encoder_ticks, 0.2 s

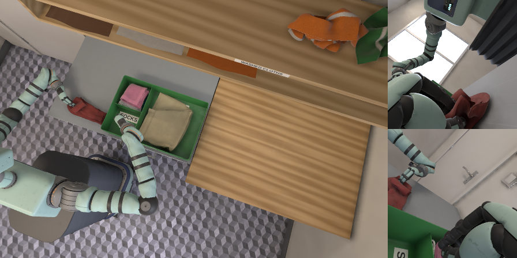R joints 25 87 -9 122 123 -50 -12, 457 -245 973, 17 26 -95, 52 79 31, 0, tips 10 36 102, 18 41 105, 3 42 105. L joints 49 30 -21 60 160 -131 -54, 476 138 798, -23 -55 -80, 48 65 -59, 2, tips 13 -34 103, 16 -49 105, 4 -49 105. Torso joints 190. Base. Camera 322 -680 2073, 19 7 -98, 34 -94 0
2334,3039,1948,3435,3451,1478,1914,0,10,36,102,18,41,105,3,42,105,2602,2393,1811,2734,3866,553,1435,2,13,-34,103,16,-49,105,4,-49,105,190,0,0,2048

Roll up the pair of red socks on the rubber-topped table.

2334,3040,1949,3436,3451,1478,1914,0,9,38,102,18,39,105,3,40,104,2590,2405,1822,2790,3824,586,1447,0,17,-59,90,17,-29,96,4,-41,101,190,0,0,2048
